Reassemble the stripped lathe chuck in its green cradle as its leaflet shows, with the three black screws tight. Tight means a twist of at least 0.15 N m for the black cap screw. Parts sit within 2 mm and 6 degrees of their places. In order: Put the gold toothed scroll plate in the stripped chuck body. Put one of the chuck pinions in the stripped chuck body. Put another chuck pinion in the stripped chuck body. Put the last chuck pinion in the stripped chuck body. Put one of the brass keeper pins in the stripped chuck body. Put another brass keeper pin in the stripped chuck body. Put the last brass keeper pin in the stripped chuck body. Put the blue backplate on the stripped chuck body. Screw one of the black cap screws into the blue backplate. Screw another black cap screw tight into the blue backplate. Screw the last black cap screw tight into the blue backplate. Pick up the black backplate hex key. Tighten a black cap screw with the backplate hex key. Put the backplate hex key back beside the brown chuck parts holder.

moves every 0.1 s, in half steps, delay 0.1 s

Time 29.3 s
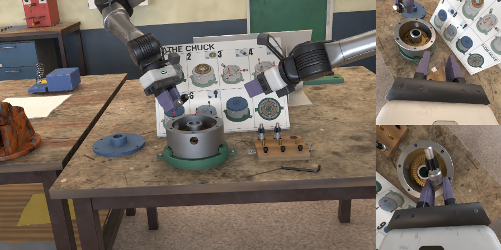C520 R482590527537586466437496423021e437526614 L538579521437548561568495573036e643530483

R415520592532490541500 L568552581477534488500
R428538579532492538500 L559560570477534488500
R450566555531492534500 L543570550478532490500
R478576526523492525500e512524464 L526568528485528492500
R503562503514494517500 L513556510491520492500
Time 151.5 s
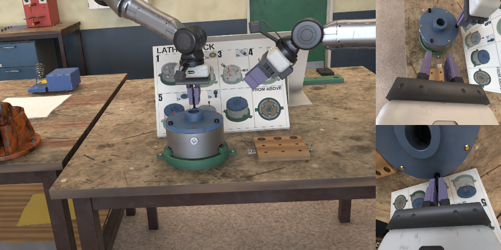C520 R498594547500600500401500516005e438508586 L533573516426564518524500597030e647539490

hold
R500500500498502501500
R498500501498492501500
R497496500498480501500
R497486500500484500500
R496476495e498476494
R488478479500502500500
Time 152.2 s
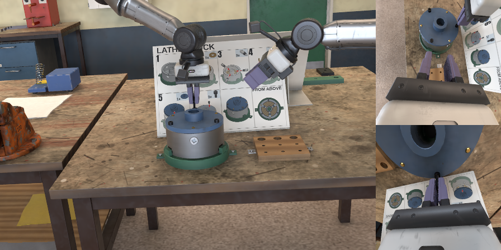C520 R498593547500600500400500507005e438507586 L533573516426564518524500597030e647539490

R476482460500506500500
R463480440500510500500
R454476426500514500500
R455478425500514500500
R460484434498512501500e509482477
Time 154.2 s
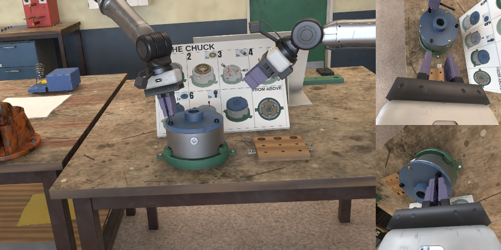C520 R482593521517597483405521525005e437507589 L533573516426564518524500597030e647539490

R495502507501500502500
R497500505509500511500
R500500500518500519500
R502500499524500522500
R502500499522500520500
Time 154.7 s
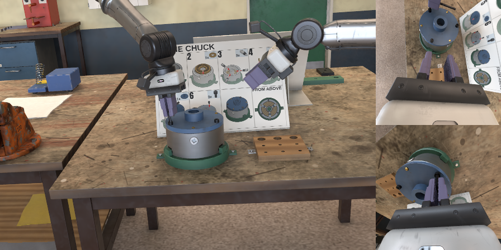C520 R481593521508599491404510526005e438507586 L534573516426564518524500597030e648539490

R502502499514500514500
R501504502504502505500e509496482
R503504500500514500500
R503502500500526500500
R503500500500532500500
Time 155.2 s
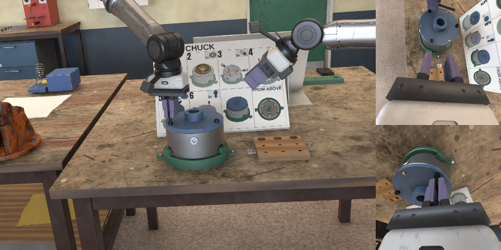C520 R482594521500600500406500534005e441505578 L533573516426564518524500597030e647539490

R503500500500534500500
R503500500500534500500
R503500500500534500500
R504500499500536500500
R503500500500534500500
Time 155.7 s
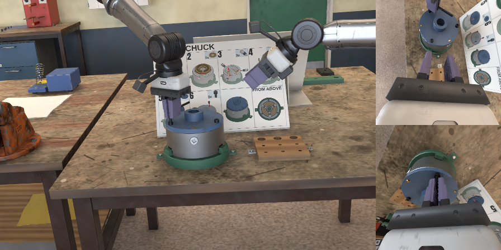C520 R483594520500600500420500560005e442507579 L533573516426564518524500597030e647539490

R502500499500522500500
hold
hold
hold
R500498503498492501500 L499498493484514500500
R498494504498480501500 L498496486466528503500
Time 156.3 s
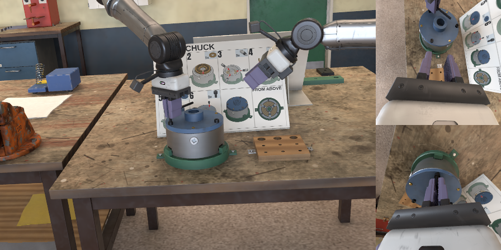C520 R483594520501600500427500569005e442508579 L533573516426564518524500597030e647539490

R500484500500482500500e497482497 L496494477450542506500
R506474495497492497500 L495494475443550506500
R522468476487494488500 L495492470437554506500
R540466458478490477500 L497492471437556506500e480442467
R559458440466484466500 L497492471437558506500e479438468
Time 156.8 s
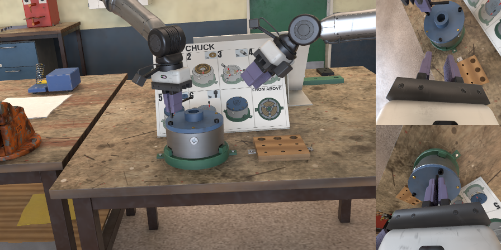C520 R485589518504600495420507560005e441505579 L532571510429569516557543569030e643528482

R575450424455482459500 L495492470436558504500e477440472
R581454416451482457500 L495492473436558504500e477442475
R586464412450480456500 L495494473439560505500
R584474416450482459500 L494496471440560503500
R575484424452488465500 L491500474442556502500
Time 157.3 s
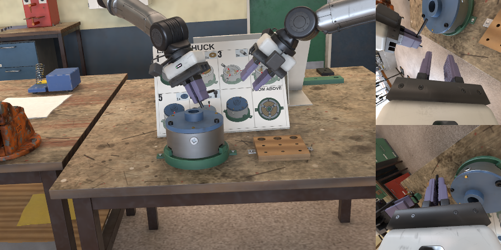C520 R505578497542582462423555533005e443512579 L531570502433573511573568494030e637511475

R556492442464492473500 L486510483454544502500
R536496462476494481500 L479520494472530500500
R517498480487496490500 L476526499486516499500
L477526504496504498470
R500500500 L480526504
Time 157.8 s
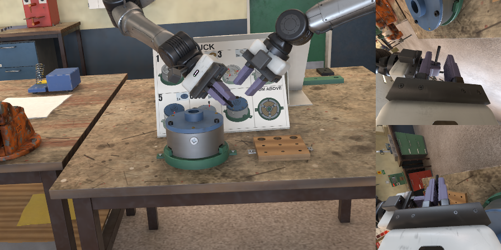C520 R518575484562557446436576508005e450525576 L527573498435576508561558446030e628505472

L480524501
L488514502
L496504501
hold
hold
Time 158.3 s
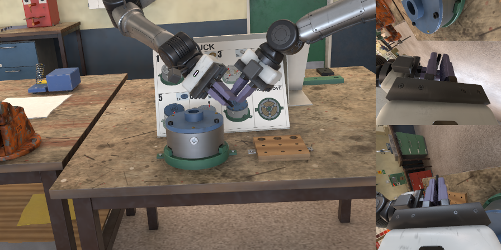C520 R518575484562557446436576508005e450525576 L523578499436576508561558446007e623509473

hold
hold
R500500500500502500511
hold
R500500500500500500500
hold
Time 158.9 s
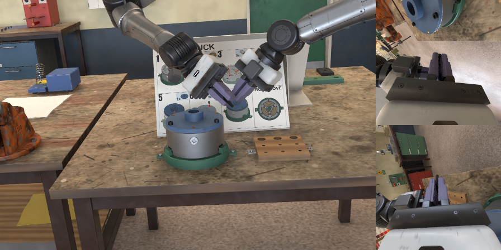C520 R518575484561557446436576508005e450525576 L523578499436576508561558446006e623509473

R500500500
hold
R494494505500500500520
R483484514e482482513
R468470527493496511540
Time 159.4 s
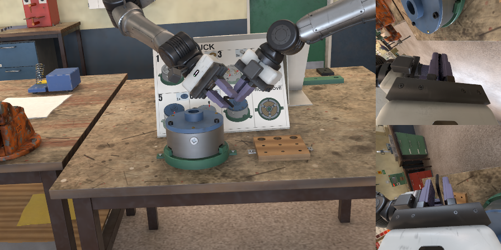C520 R518575484562557446436576508025e449525577 L523578499436576508562558446006e624509473

R454460536483490530540
R450456537473484546540 L507502499503492497500
R453458534467478557540 L519510497511476491500e511512504
R457460533463478562533 L532516494519458482500
R458460530462478566500 L540520492523444475500
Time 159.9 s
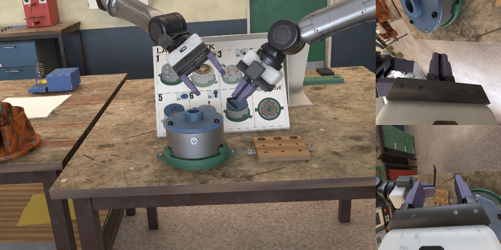C520 R506564493548564441415552487070e439511585 L525579499437578506568558454006e625510473

R461464525465480558500 L546522493526438472500
R470470520475484545500 L548522491529436473500
R482482513485490529500 L548526491529434473500
R493492504 L547530494528434471500e507514505
L546536495526434472500
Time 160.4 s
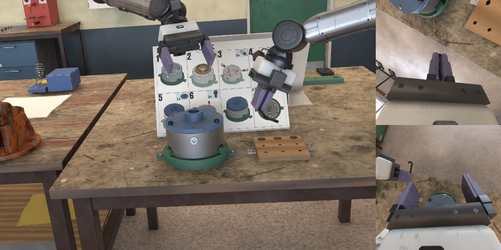C520 R497555500527565429406501465094e435508595 L537585496459591497590541516006e630517476

L546544495524434472500
L544562497519434473500
L537582497515436474500
L530592498509442477500
L523594496505450481500
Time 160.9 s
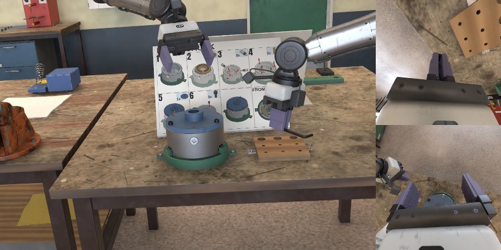C520 R497555500527565429406500465094e435507595 L549600495485599499567510573006e630526479

L516578497501462486500
L510554499501474492500e483526514
L507536499500484494500
L504526499499490496500
L504522499500492497500
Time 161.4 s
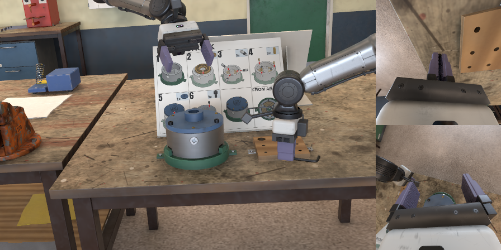C520 R497555500527565429406500465094e435507595 L553619495498600499540501592006e626536484

L503520500
L503520500500498497500
L500520500
L500516500
hold
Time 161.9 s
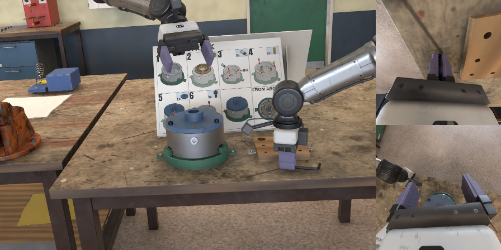C520 R497555500527565429406500465094e435507595 L554625495501600500536500593006e624539486

hold
hold
L500502500500500500510
hold
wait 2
L500500500
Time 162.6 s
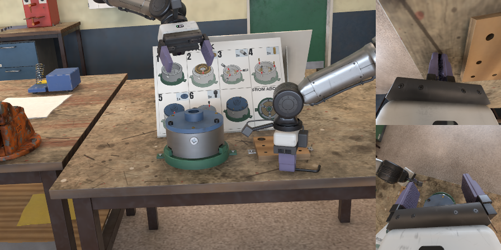C520 R497555500527565429406500465094e435507595 L554626495500600500536500593011e624539486

hold
L500496500
L500482500
L499464498501498504540
L500448497503496513540
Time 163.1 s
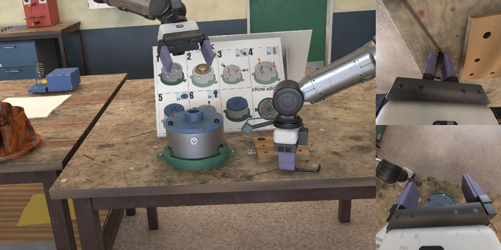C520 R497555500527565429406500465094e435507595 L554623495500600500536500593016e625539486

L503436497505492525540
L505426496509488539540
L505420493511484551540
L505418493514482557540
L503418495515484558540e598470517
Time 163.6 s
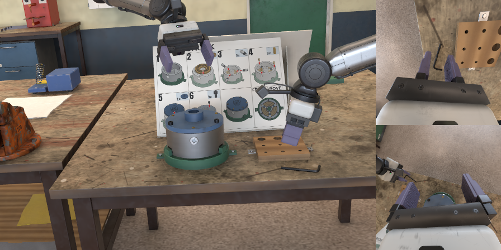C520 R497555499527565429407500465094e435507595 L555604493466594505525504597036e643532484

L505416493514484557540e588470520
L505418490511484553540e577474524
L505436493510486543535
L502456496507490530500
L500476497504496517500
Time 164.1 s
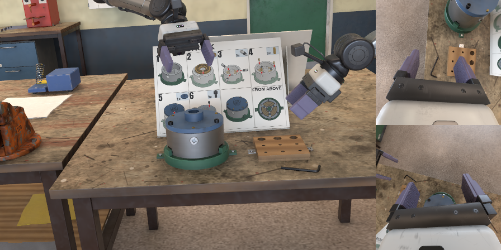C520 R497555500527565429407500465094e435507595 L556583492427568507510501600081e666524490

hold
hold
hold
hold
hold
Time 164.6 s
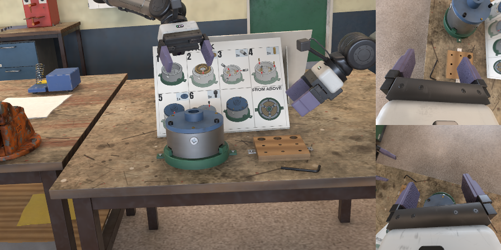C520 R497555500527565429406500465094e435507595 L556581491424564507509500600094e668523491

hold
hold
hold
hold
hold
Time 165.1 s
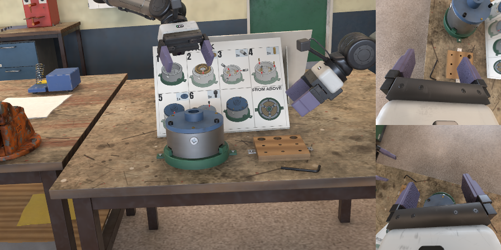C520 R497555500527565429406500465094e435507595 L556581491424564507509500600094e668524490

done
